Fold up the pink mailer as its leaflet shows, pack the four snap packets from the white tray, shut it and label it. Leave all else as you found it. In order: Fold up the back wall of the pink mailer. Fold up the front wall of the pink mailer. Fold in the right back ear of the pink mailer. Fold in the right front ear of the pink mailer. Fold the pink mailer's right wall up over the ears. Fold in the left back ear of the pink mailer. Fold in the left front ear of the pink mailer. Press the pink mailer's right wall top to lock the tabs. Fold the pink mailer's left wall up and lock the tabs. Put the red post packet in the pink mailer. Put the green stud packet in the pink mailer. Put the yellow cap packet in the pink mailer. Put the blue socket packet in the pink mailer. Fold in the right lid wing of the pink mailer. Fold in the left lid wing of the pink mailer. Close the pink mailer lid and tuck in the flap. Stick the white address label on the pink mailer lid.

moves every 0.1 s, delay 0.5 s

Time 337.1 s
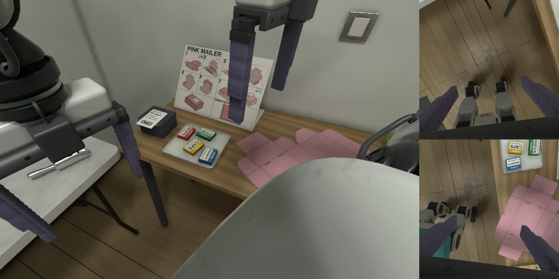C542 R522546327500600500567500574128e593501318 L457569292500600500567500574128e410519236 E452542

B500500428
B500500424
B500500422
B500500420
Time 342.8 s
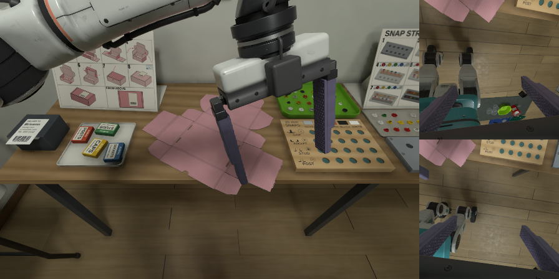C549 R587544279500600500600500499128e628499220 L532564293537586464590476536128e436529303 E500549

L500455567449468482500e475534490
L485463586445467482500e474535487
L469478603442467482500e474535484
L454499617438467482500e477533483
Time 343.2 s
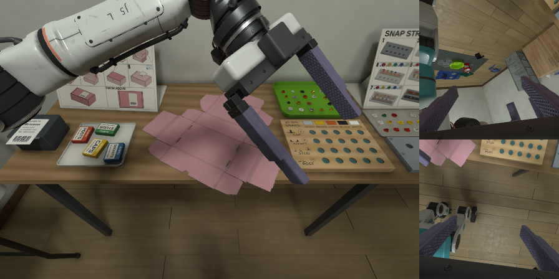C549 R587544279500600500600500499128e628499220 L544548296573545448562489578128e427541303 E500549

L446525627433468483500e484527485
L442549624433470482500e494520490
L438568613435471480500e500516493
L431584600437470478500e503515495
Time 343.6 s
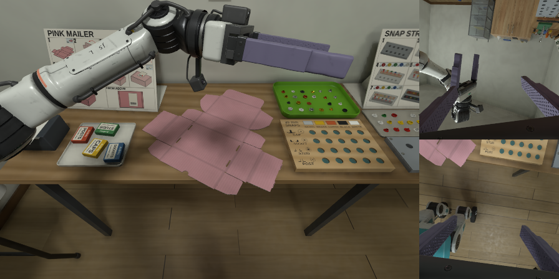C549 R587544279499600500600501499128e628499220 L541530328597491478523548585128e416555297 E500549

L424592582440469475500e503514495
L427585558446470472500
L442561534456474469500
L461535518465479468500e501504498
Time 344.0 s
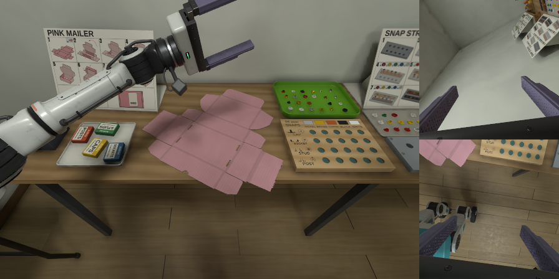C549 R587544279500600500600500499128e628499220 L518544382587477544518597514128e412564293 E500549

L474520510470481467500e501500500
L478513507473481467500e501500500
L481515503475482467500e501501500
L482515501477481468500e500500500
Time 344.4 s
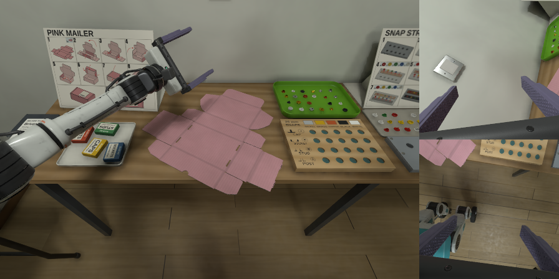C549 R587544279500600500600500499128e628498220 L487579413555506583561565455128e413568291 E500549

L483515499479481469500e500500500
L485515496480481470500e500500500
L486516494481481471500e500500500
L488515493482482473500e500500500
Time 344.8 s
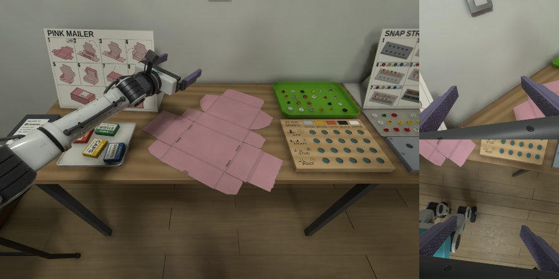C549 R587544279500600500600500499128e628499220 L475589418537523590592504461128e413568291 E500549

L489514492483482475500e500499500
L491514491485483477500e499499500
L492513491487484479500
L493512490487484481500e500500500
